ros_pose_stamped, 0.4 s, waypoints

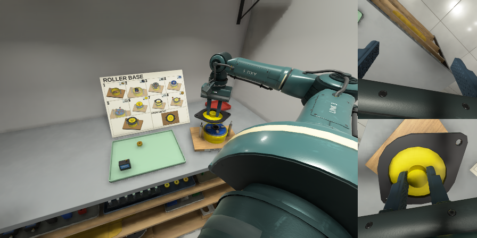R 329 -550 164, -1 0 -100, 96 29 -1, 28. L 443 98 324, 0 0 -100, 0 100 0, 110. Base. Head -48 35. Camera 89 -65 495, 55 -61 -57, -74 -67 0
right_pose: {position: {x: 0.3290, y: -0.5499, z: 0.1638}, orientation: {x: -0.597, y: -0.802, z: 0.001, w: 0.005}}
right_gripper: {position: 0.0284}
left_pose: {position: {x: 0.4426, y: 0.0984, z: 0.3236}, orientation: {x: 0.000, y: -1.000, z: 0.000, w: 0.000}}
left_gripper: {position: 0.1100}
base: {forward: 0.0000, left: 0.0000, turn_left: 0.000}
head: {pan: -0.835, tilt: 0.609}

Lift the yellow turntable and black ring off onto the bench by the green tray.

right_pose: {position: {x: 0.3314, y: -0.5459, z: 0.1651}, orientation: {x: -0.596, y: -0.803, z: 0.001, w: -0.001}}
right_gripper: {position: 0.0000}
left_pose: {position: {x: 0.4425, y: 0.0985, z: 0.3237}, orientation: {x: 0.000, y: -1.000, z: 0.000, w: 0.000}}
base: {forward: 0.0001, left: 0.0001, turn_left: 0.000}
head: {pan: -0.832, tilt: 0.610}
